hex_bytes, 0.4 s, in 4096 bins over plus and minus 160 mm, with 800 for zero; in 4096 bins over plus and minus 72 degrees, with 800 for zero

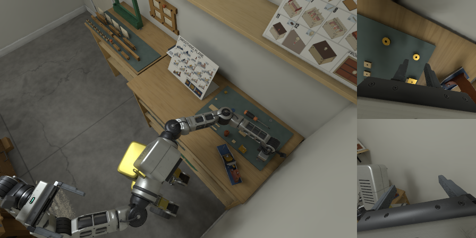R -368 638 31, 92 24 -31, -30 -7 -95, 110. L 417 1244 374, 0 100 0, -63 -1 -78, 42. Base. Camera 1321, -6 88 46, 100 7 0

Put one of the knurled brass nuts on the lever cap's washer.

8008008008008008000008057FA8848008008009F6800800800
